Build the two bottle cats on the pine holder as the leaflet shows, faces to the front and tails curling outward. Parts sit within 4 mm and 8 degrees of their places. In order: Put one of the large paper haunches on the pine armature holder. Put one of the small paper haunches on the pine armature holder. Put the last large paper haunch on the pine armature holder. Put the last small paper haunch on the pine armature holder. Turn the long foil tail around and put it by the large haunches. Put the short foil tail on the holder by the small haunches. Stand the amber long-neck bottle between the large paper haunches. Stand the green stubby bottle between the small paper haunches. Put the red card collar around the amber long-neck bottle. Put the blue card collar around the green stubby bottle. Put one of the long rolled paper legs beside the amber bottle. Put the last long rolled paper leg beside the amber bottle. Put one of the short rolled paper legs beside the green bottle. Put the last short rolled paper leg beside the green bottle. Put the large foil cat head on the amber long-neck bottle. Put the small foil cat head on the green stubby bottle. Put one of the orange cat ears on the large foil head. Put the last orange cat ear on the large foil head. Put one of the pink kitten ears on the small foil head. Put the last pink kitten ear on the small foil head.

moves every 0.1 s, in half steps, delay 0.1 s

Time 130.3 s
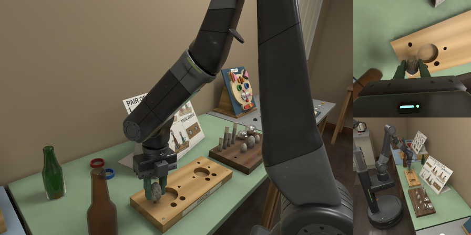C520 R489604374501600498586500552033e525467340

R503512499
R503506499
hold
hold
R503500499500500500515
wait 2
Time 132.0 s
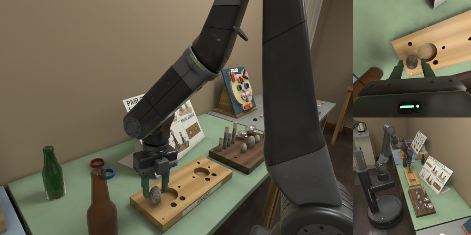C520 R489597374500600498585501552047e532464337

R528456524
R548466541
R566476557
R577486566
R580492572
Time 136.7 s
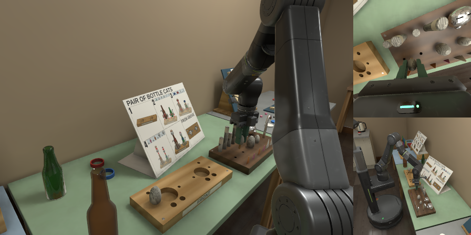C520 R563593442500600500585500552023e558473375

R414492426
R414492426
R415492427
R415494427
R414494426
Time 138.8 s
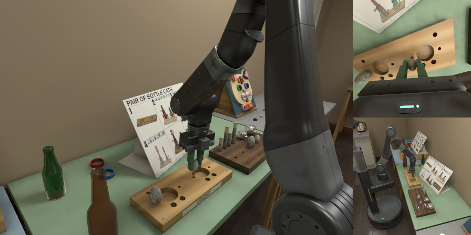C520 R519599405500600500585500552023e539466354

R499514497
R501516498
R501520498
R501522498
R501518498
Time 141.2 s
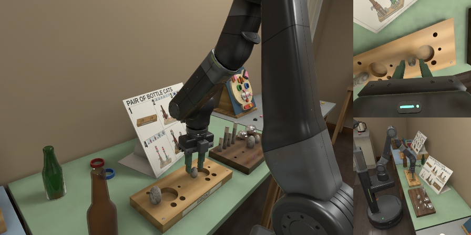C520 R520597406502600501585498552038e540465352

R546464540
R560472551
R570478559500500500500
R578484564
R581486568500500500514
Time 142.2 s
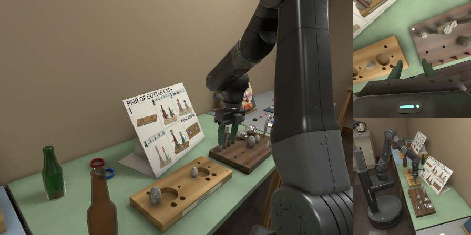C520 R558587439500600500585500552052e555469368

R584498570
R582498569
R579504567502500501500
R573508561
R564518553
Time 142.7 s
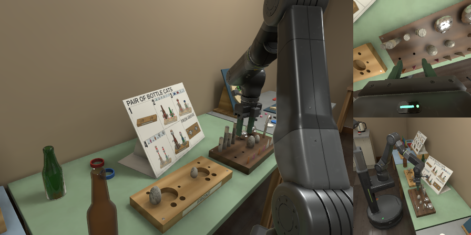C520 R580588458499600500585500552052e564477383

R551526543
R534540528
R514554511
R503558499
R499548497
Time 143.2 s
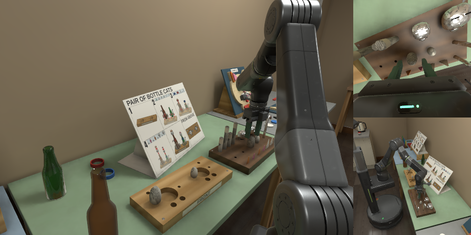C520 R587598465500600500585500552052e568485393

R499534497500500500500
R499518497
R499508497
hold
hold
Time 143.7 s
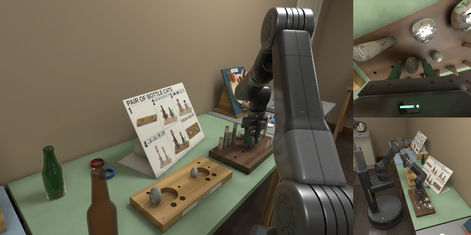C520 R587605465500600500585500552052e568488395

hold
hold
hold
R498498499
hold
R499498497
hold
R499498497
R499498497500500500477
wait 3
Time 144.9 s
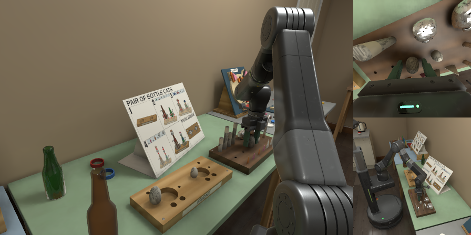C520 R587605464500600500585500552033e568488395

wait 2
R500498500500500500495
R498492499
R499482497
R499466497
R496456495
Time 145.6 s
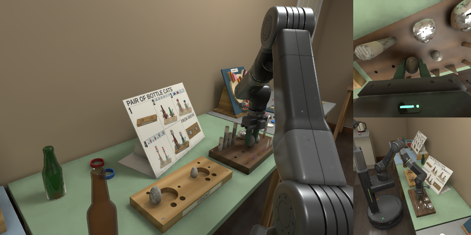C520 R587603464500600500585500552032e568486394

R481452481
R460456462
R438466441
R425476431
R419484425
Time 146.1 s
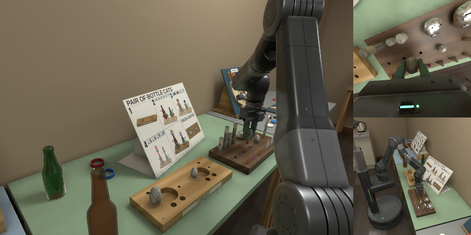C520 R577592455500600500585500552032e562476381

R417488424
R417490424
R417492424
R419492422
R419492422
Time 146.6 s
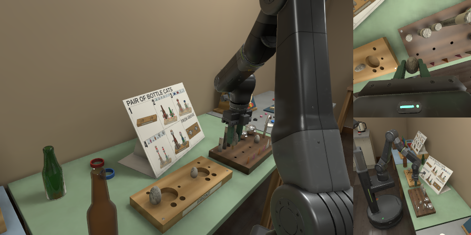C520 R553589433500600500585500552032e553468365

R419490425
R419490425
R417490424
R417492424
R417494424
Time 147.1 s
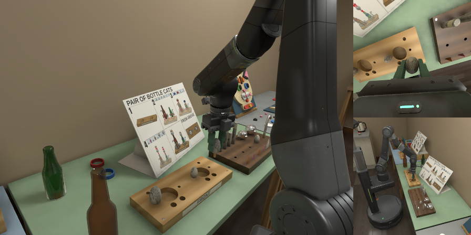C520 R534587415500600500585500552032e548463350

R417496424
R415504427
R417514433
R427524444
R443532456
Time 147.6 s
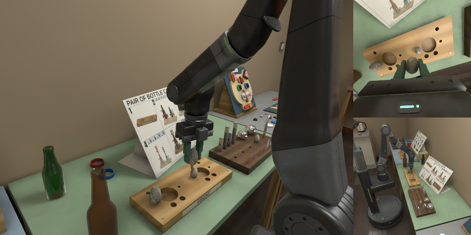C520 R512589396500600500585500552032e543462342

R468534476
R491532492
R500524500
R500516500
R500510500
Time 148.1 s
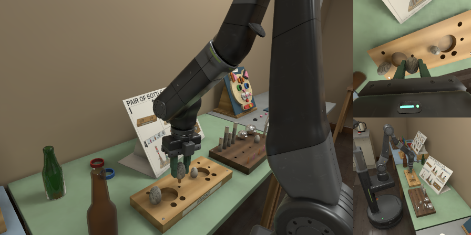C520 R506597391500600500585500552032e536464345

hold
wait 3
R501500498
R503500499
hold
hold
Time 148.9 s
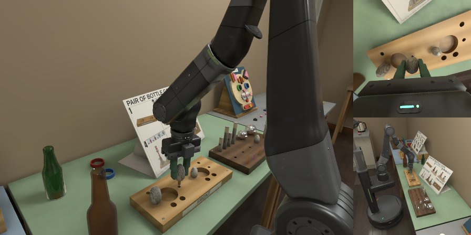C520 R506598392500600500585500552032e536465345

hold
R501506498499500502500
R501512498
R500514500499500502500
R500514500
R501518498
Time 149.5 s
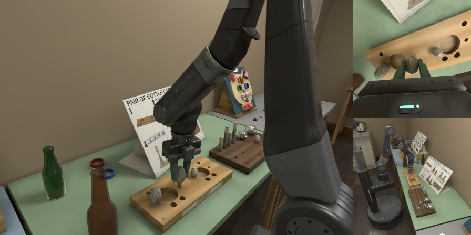C520 R506600392499600499585502552032e534466347

R501522498
R500518500
R500512500
hold
R501500498
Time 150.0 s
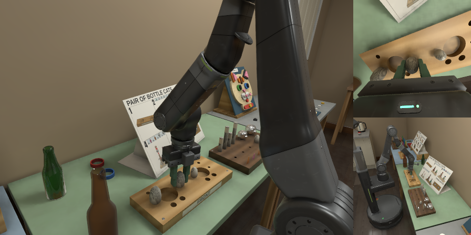C520 R506605392499600499585502552032e531467350

hold
hold
R500500500500500500515
hold
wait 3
R501498498
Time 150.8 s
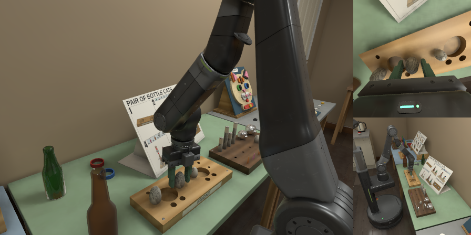C520 R506605392499600499585502552047e531468350

hold
R501490498
R501482498
R501472498
R501466498
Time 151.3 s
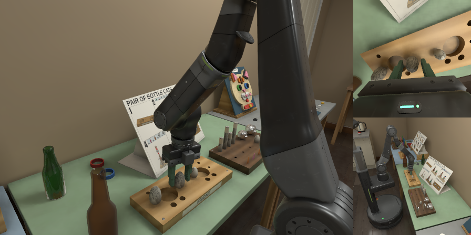C520 R506602392499600499585502552047e534466348

R500454500
R505446503
R525446520
R548452541
R570470559
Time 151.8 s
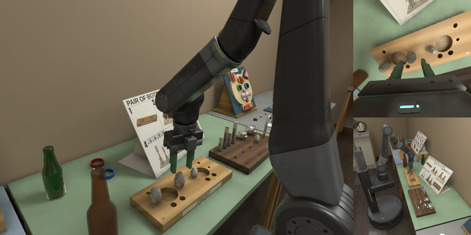C520 R510590395498600499585502552047e544462342

R579488569
R584500574
R585502575501500498494
R586502574
R586502574
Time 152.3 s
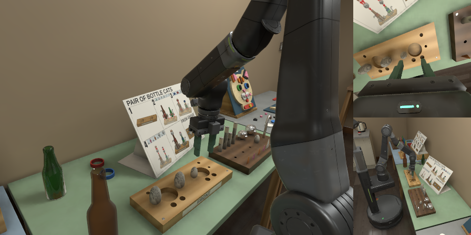C520 R531587414498600499585502552047e549464352

R584504574501500498504
R584504574
R583504576
R584502577
R584502574
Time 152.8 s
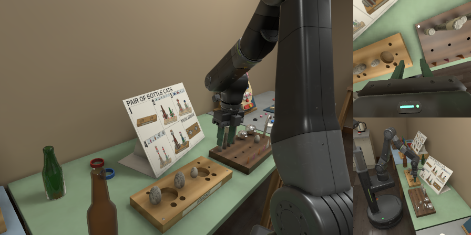C520 R553588434498600499585502552041e555469367

R584504574502500497500
R584504574
R582504573
R582504573
R584504574503500499500
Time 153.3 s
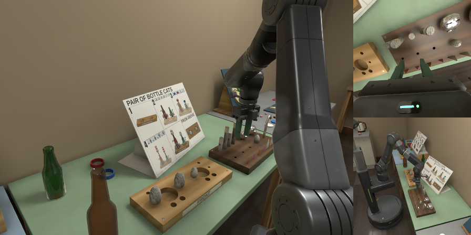C520 R575589455499600499585501552041e563477383

R584506574
R580510572
R571526564
R558542551
R532552529
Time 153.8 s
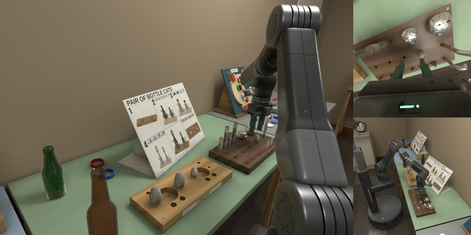C520 R597595475499600500585501552041e573491398

R509552508
R499542497
R499532497
R499520497
R499510497
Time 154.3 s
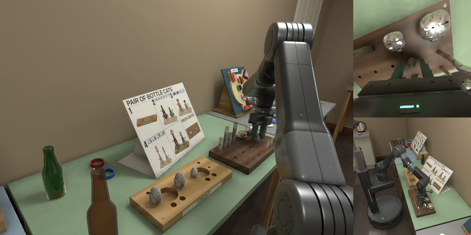C520 R599606476500600500585500552041e574496403

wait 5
R498498499
hold
hold
R499498497
hold
R499498497500500500478
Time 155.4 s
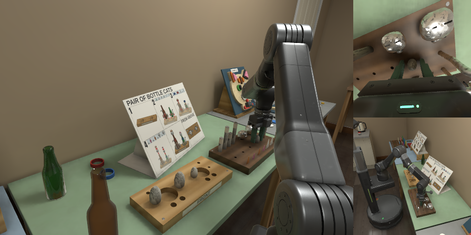C520 R598606476500600500585500552041e574496403

hold
hold
hold
hold
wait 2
R501490498500500500495
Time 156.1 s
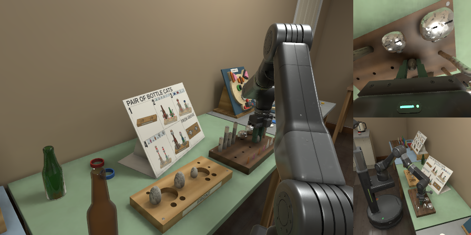C520 R598606476500600500585500552023e574496403

R501480498
R499466497
R496456495
R480456483
R460464466
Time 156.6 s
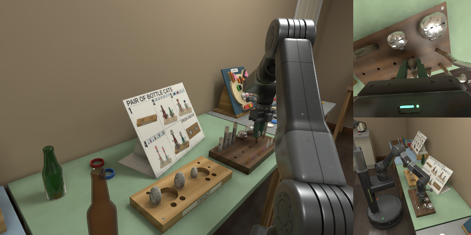C520 R597598475500600500585500552023e573491399

R437470445
R423476434
R417482428
R415488427
R415490425
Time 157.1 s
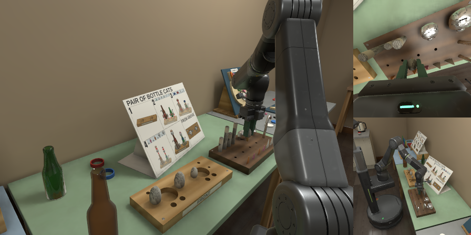C520 R575592456500600500585500552023e563479385

R415492425
R415494427
R415494427
R415496427
R415498427
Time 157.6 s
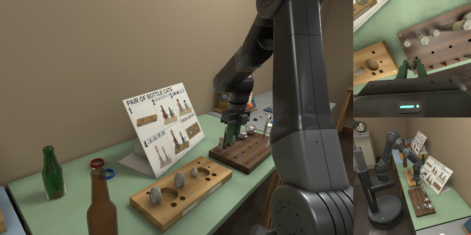C520 R555591439500600500585500552023e553470370

R417502428
R419504430
R431510440499500502500
R448516454
R472524476
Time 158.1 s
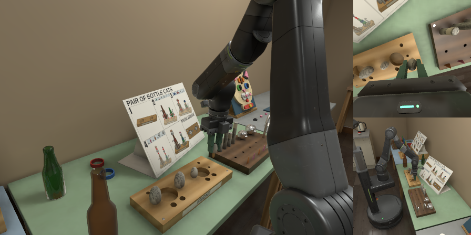C520 R536593422500600500585500552023e546467360

R492528490
R501524498
R501516498
R501508498
hold
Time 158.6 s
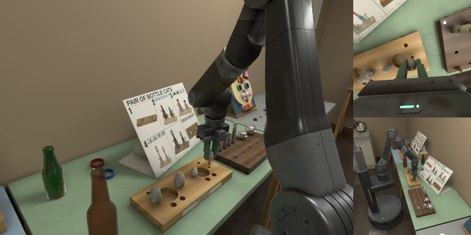C520 R535599421499600500585501552023e544469363

R501500498
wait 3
R500504500
R500510500
R498514499
R499514497
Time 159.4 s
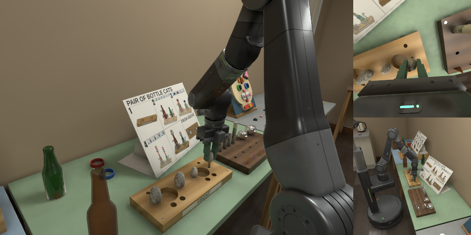C520 R535601422499600500585501552023e544470365

R501518498
R501522498
R501518498
R499512497
hold
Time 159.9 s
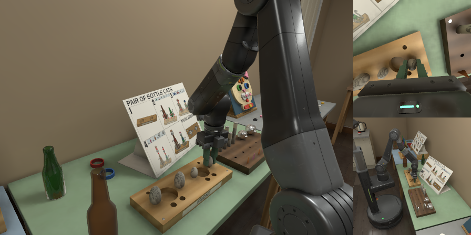C520 R535606421499600500585501552023e542472368

hold
hold
R501498498502500501515
hold
R501500498500500500500
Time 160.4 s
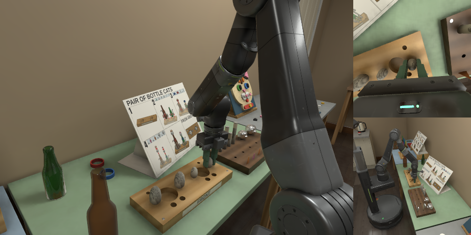C520 R535606421499600500585501552023e542471368

hold
hold
hold
R499492497
R499480497
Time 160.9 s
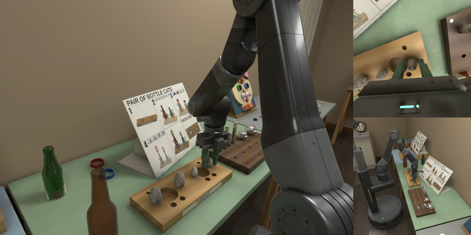C520 R535605421499600500585501552038e542471368

R500464500
R500450500
R511444509500504500500
R529444522500512500500
R551450540500522500500
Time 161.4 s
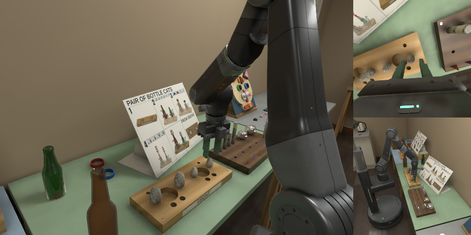C520 R537593424499600500587501549038e547467361

R568456558500530500500
R577464566500536500500
R579468569501538498500
R579470569501540498492
R582474569501538498500
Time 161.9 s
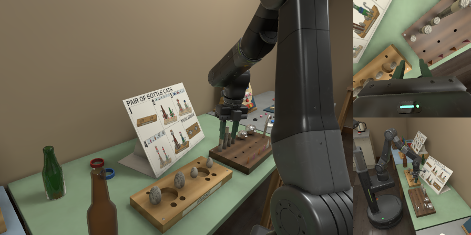C520 R557584442499600500598501518038e555469367

R582476569500538500500
R582478569500538500500
R581478570501538498500
R581478570501538498500
R579480569501538498500
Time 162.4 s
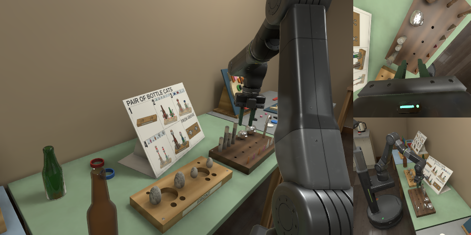C520 R579578461499600500599501483030e564476380

R582482569501538498500
R582484569501538498500
R581486570500538500500
R579490569500538500500
R579498567501538498500
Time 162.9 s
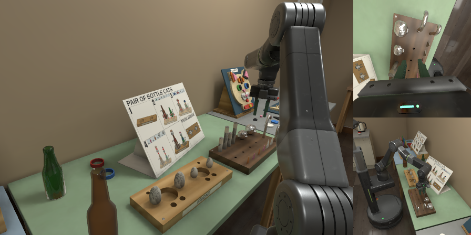C520 R601574480500600500586500450030e574489396

R571508557503534499500
R555522545503526499500
R534540528501516498500
R513556513
R502560501
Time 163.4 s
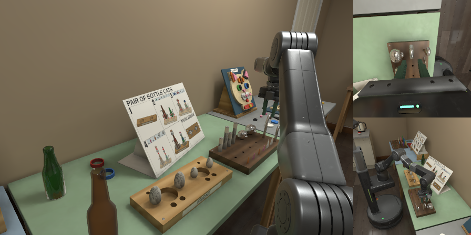C520 R613582491501600500574500433030e580502407

R499552497502500501500
R499544497
R499534497
R498522499
R498512499
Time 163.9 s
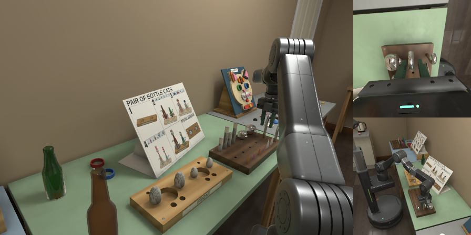C520 R613594491500600501574500433030e581505409

hold
R499500497
hold
hold
R501498498500500500478
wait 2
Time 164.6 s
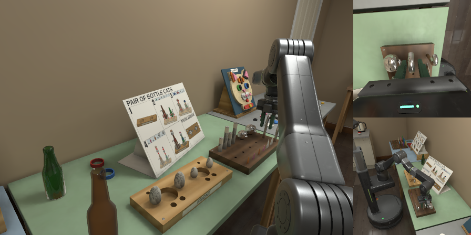C520 R613594491500600501574500433030e581505409

hold
hold
hold
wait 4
R498494499500500500496
R498486499500500500504
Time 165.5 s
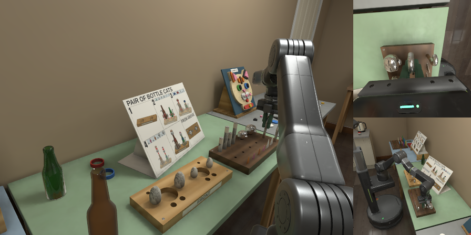C520 R613594491500600501574500433011e581505409

R499474497
R501460498
R490454489500494500500
R467454473500482500500
R443464456501468498500
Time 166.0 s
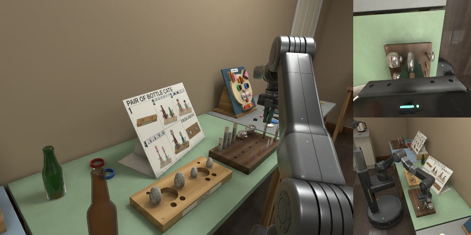C520 R610585489500600501578500438011e579499405

R424478440501452498500
R414490434500442500500
R412494430500440500500
R412496430500442500500
R412496430500442500500
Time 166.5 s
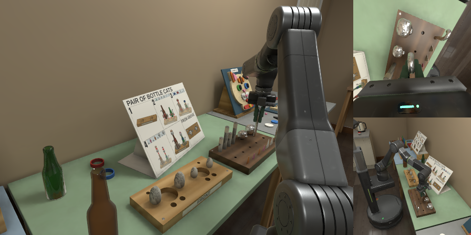C520 R591582474500600502597500478011e568483390

R412494433500440500500
R412494433500440500500
R412494430500440500500
R413496428502440501500
R412494430501440503500
